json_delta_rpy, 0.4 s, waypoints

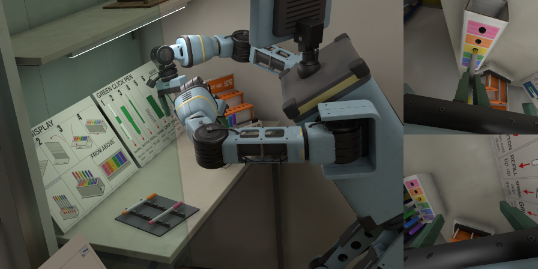R 565 -289 144, -21 11 -97, 86 -46 -24, 110. L 409 -178 134, -32 -58 -75, 88 -47 -2, 10. Base. Camera 243 1628 824, 12 -92 -37, -99 -9 -10

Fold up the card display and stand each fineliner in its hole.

{"right": {"position": {"x": 0.1, "y": 0.4, "z": 0.1}}, "left": {"position": {"x": 0.2, "y": 0.2, "z": -54.5}, "rotation": {"roll": 0.0, "pitch": -0.1, "yaw": 0.0}, "grip": 0.06}, "base": {"forward": 0.0, "left": 0.1, "turn_left": 0.0}}
